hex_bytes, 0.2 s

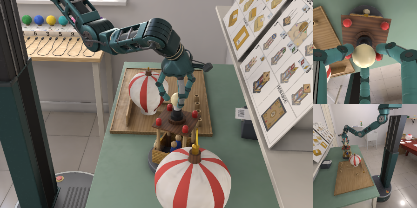R 70 571 915, 4 100 -1, -77 3 -64, 48, tips 0 -32 152, 28 16 153, -28 16 152. Base. Camera 838, 0 54 84, 100 -1 0

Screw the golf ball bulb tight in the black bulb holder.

8057FF8028297E43ECB858008348017BF7DB80082F7E4801800800800
